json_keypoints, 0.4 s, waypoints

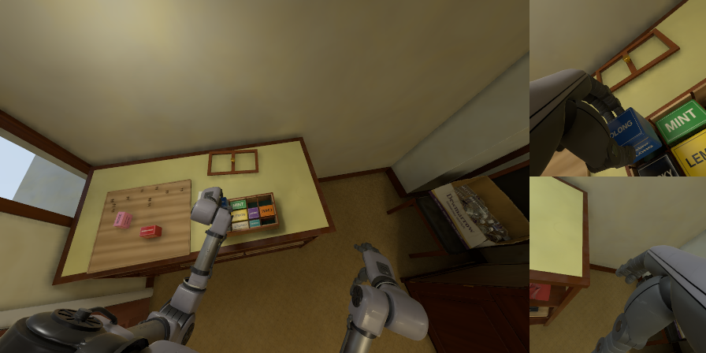R 350 -270 1103, 0 0 -100, 100 0 0, 96, tips 15 -12 123, 26 105 124, 5 106 125, -16 106 122, -40 102 103. L 417 309 1009, 0 0 -100, -87 -49 0, 39, tips 15 -19 124, 23 -73 125, 5 -72 125, -12 -43 56, -28 -40 51. Base. Camera 221 22 1783, 44 16 -88, 34 -94 0
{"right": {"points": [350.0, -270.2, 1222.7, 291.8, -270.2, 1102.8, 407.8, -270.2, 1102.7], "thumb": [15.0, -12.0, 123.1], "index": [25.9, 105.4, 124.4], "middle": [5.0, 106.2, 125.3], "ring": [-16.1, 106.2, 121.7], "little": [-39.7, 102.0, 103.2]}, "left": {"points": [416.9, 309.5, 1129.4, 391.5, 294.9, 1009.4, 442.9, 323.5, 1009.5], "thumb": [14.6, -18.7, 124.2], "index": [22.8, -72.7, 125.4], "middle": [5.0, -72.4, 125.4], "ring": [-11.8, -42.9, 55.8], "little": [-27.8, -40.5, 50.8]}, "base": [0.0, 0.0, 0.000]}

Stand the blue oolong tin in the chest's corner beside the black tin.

{"right": {"points": [350.1, -269.9, 1222.8, 292.0, -269.9, 1102.9, 408.0, -270.1, 1102.7], "thumb": [15.0, -11.9, 123.1]}, "left": {"points": [419.1, 312.7, 1125.6, 399.7, 302.8, 1005.5, 438.5, 324.0, 1005.6], "thumb": [15.9, -36.7, 120.3], "index": [21.8, -63.9, 124.3], "middle": [5.0, -63.1, 122.7], "ring": [-11.6, -42.1, 56.5], "little": [-27.6, -40.6, 50.8]}, "base": [-0.2, -0.2, 0.000]}
